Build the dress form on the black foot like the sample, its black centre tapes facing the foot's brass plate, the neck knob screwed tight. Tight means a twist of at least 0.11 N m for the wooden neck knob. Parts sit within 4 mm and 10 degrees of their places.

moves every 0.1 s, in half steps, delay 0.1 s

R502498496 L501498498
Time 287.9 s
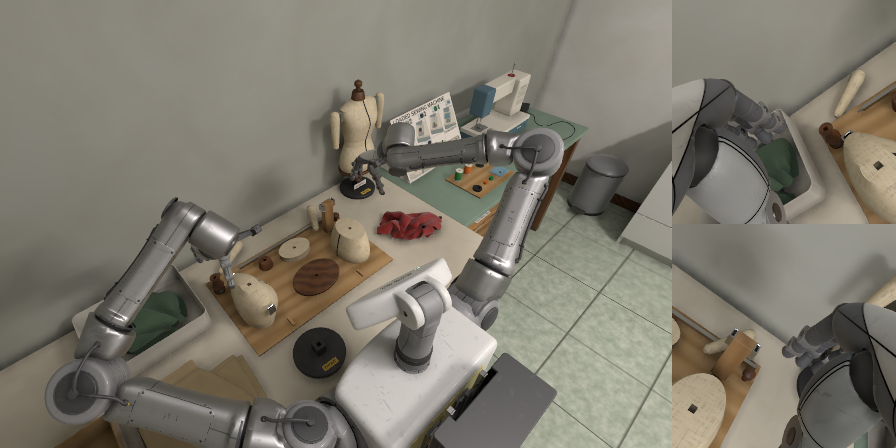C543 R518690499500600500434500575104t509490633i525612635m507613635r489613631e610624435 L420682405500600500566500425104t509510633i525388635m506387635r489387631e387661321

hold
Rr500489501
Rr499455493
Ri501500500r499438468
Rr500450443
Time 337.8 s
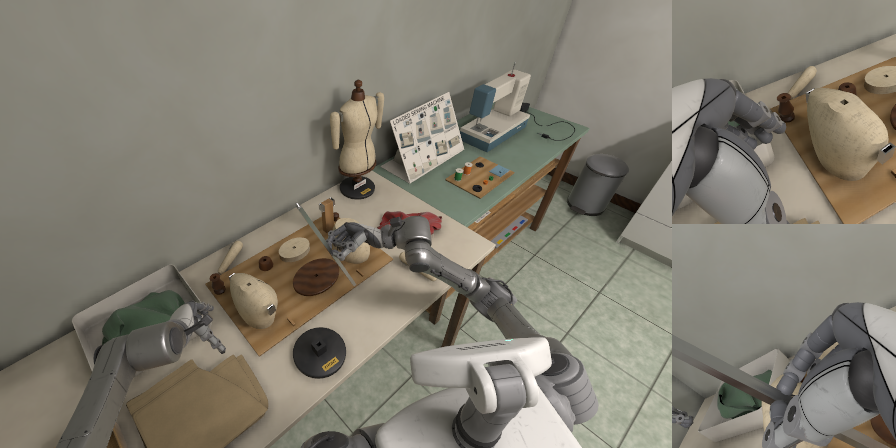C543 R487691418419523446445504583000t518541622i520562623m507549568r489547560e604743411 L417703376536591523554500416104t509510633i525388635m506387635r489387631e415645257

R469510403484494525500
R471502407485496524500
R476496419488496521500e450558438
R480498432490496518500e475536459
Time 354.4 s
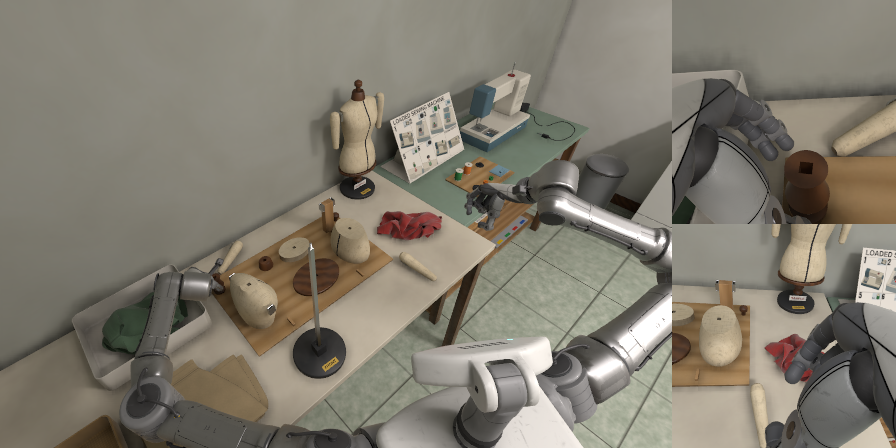C543 R586677439460590486470501595023t515524622i517578623m507547580r489543571e684665376 L387750447523589540587500450060t512487634i526411636m506411635r489456571e400699327

L509524509
L504514505
hold
hold
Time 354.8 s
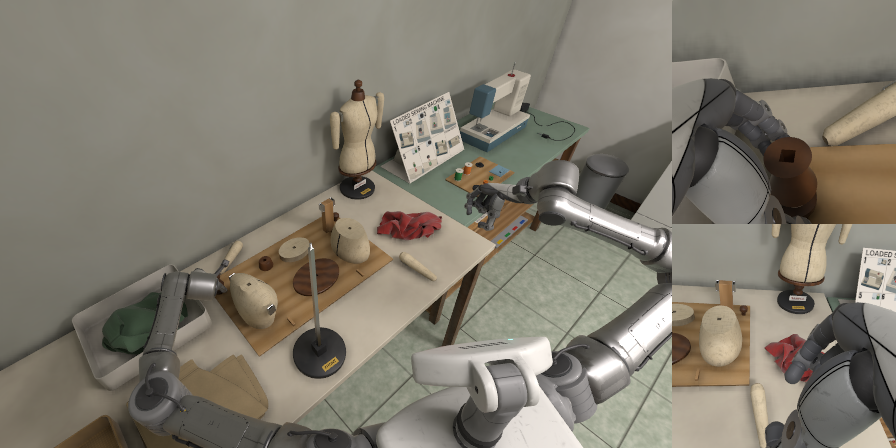C543 R586677439459590486470501595023t515524622i517578623m507547580r489543571e684664376 L388755450522590538586500449060t512487634i526411636m506411635r489456571e402702330

hold
Lt503484500i500508500m500507501
Li501507500m501506501
Lt502486500i500507501m501507501
Li500506500m500507500
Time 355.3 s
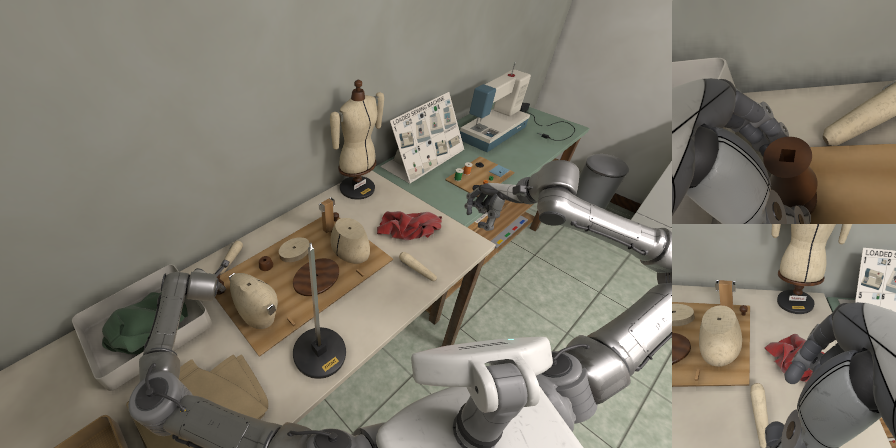C543 R586677439459590486470501595023t515524622i517578623m507547580r489543571e684664376 L388755450522590538586500449043t514476634i526417636m507416636r489456571e402702330

Li499507500m499508500
Lt501495500i499509499m499508499
Lt501492499i499509499m500509498
Lt502490498i499510498m500508498
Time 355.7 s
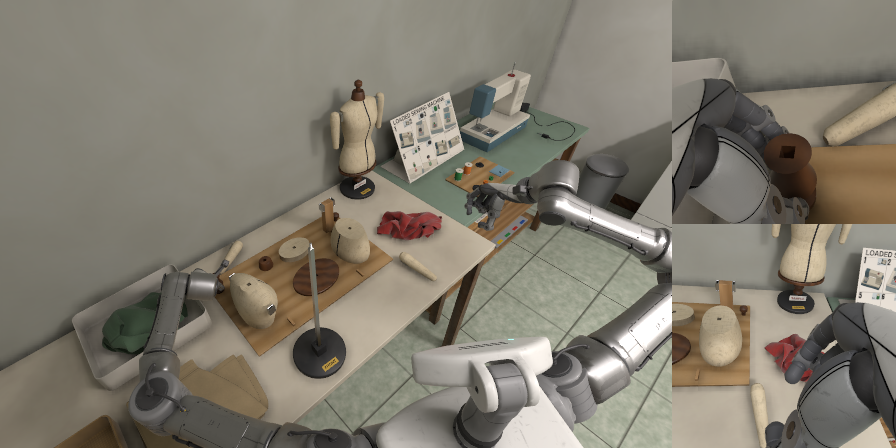C543 R586677439459590486470501595023t515524622i517578623m507547580r489543571e684664376 L388755450522590538586500449034t515473635i526422636m506423637r489456571e402702330

Li498510498
Lt502489498
Lt502487498
hold
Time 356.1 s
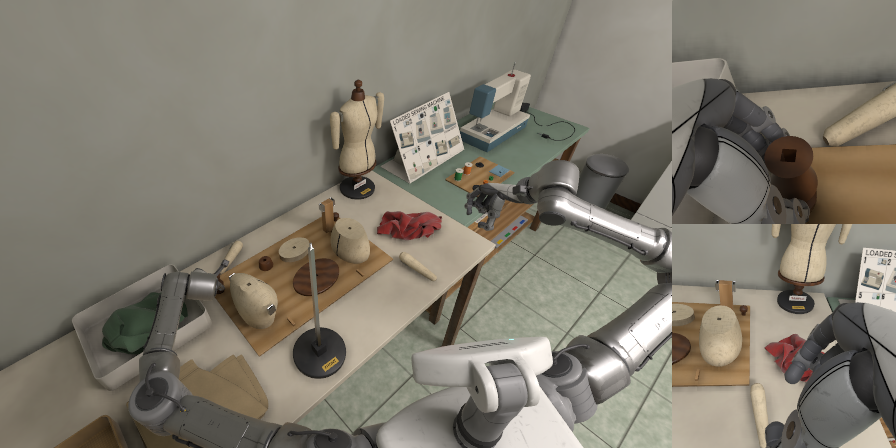C543 R586677439459590486470501595023t515524622i517578623m507547580r489543571e684665376 L388755450522590538586500449033t514474635i525424636m506425636r489456571e402702330

L501494498
L501474498
L501448498
L504422500
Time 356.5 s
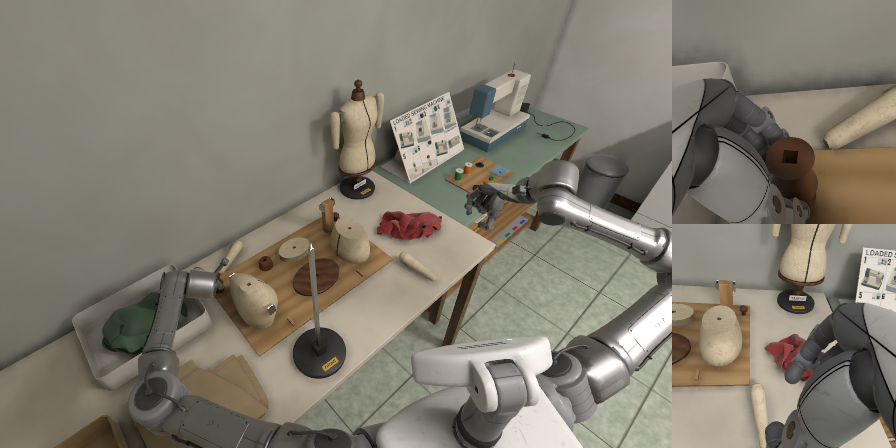C543 R586677439460590486470501595023t515524622i517578623m507547580r489543571e684665376 L388752450522590538586500449033t514474635i525424636m506425636r489456571e401701330

L510410499
L522404498500502500500
L534402500
L545400502500504500500
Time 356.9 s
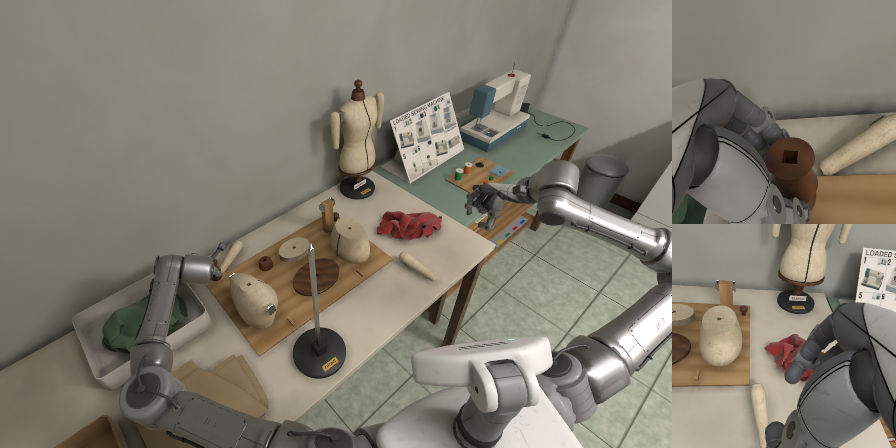C543 R586677439459590486470501595023t515524622i517578623m507547580r489543571e684664376 L391734450522590538586500449033t514474635i525424636m506426636r489456571e401693329

L553400499500504500500
L557400499500506500500
L556402501
L556402501500504500500
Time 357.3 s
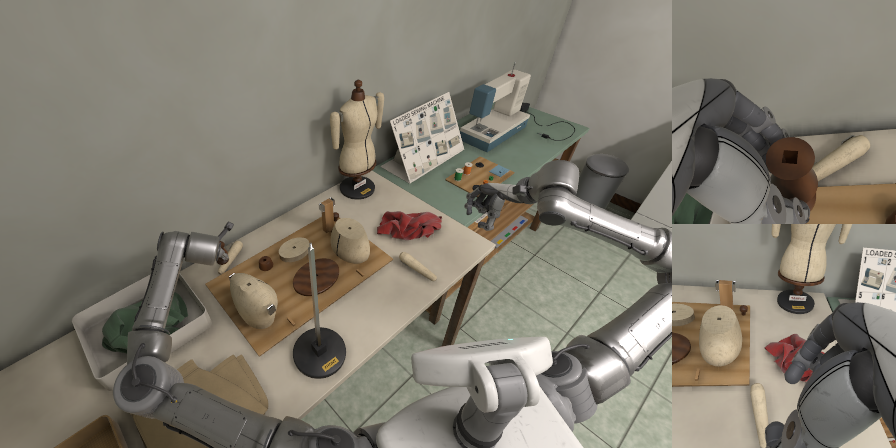C543 R586677439459590486470501595023t515524622i517578623m507547580r489543571e684665376 L402714450523590538584501446033t514474635i525424636m506426636r489456571e401685330

L556402501500506500500
L561404501
L565408502498506499500
L575418500497506501500
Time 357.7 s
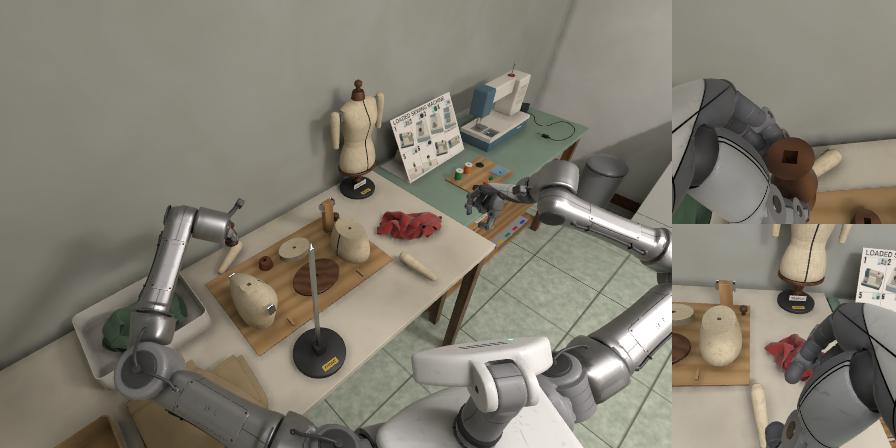C543 R586677439460590486470501595023t515524622i517578623m507547580r489543571e684665376 L414695450524590537583501444033t514474635i525424636m506426636r489456571e403676334

L584428500499508502500
L593440501500508500500
L593450501500508500500
L586460501500506500500
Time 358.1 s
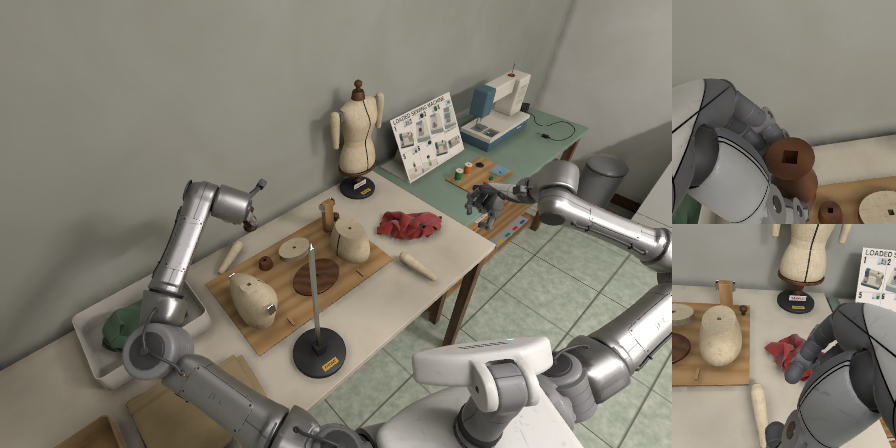C543 R586677439459590486470501595023t515524622i517578623m507547580r489543571e684665376 L431681451526590535580501440033t514474635i525424636m506426636r489456571e408669341

L575468500500506500500
L561476501500506500500
L544482499
L524490497
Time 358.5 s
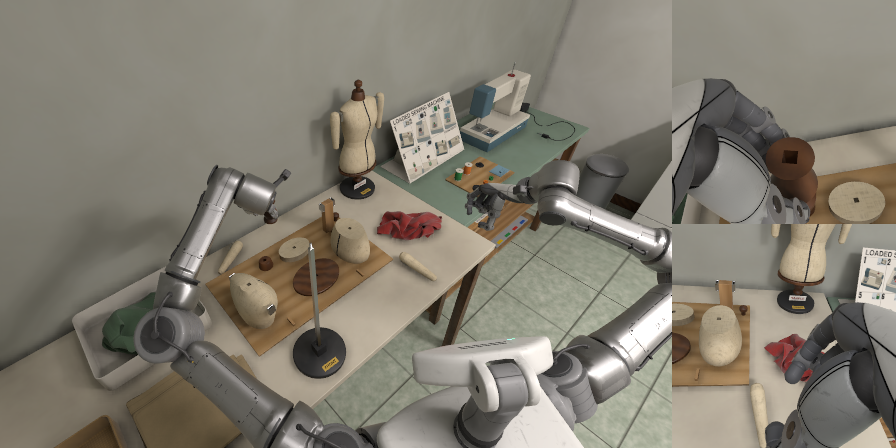C543 R586677439459590486470501595023t515524622i517578623m507547580r489543571e684665376 L446675452526590534577501437033t514474635i525424636m506426636r489456571e412664347

hold
hold
hold
hold
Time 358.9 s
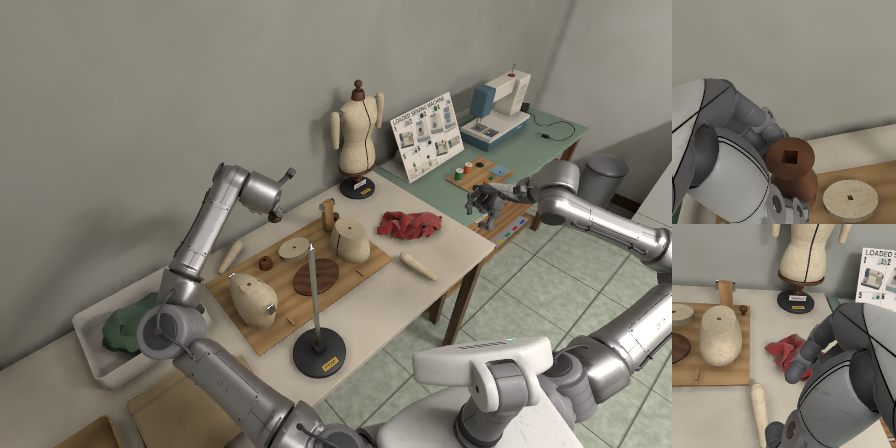C543 R586677439459590486470501595023t515524622i517578623m507547580r489543571e684664376 L448674451527590534577501436033t514474635i525424636m506426636r489456571e414663348

hold
hold
L497498496
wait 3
B499500504
